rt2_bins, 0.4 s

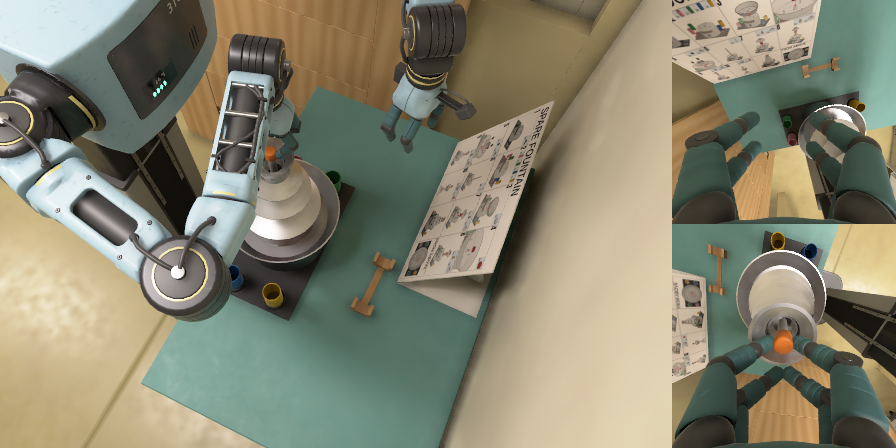R 269 14 376, -4 6 -100, -97 -26 2, 16, tips 19 -17 131, 19 15 131, -19 5 128, -19 -8 128. L 483 128 401, 1 0 -100, -26 -97 0, 50, tips 19 33 131, 19 -33 131, -19 -34 131, -19 33 131. Base. Camera 570 -400 1143, -16 38 -91, 91 42 1

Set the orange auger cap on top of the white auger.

0 128 128 128 128 128 128 195 128 124 128 128 134 128 128 132 128 128 125 128 128 128 128 128 128 128 140 128 128 128 128 128 128 128 128 128 128 128 128 128 128 128
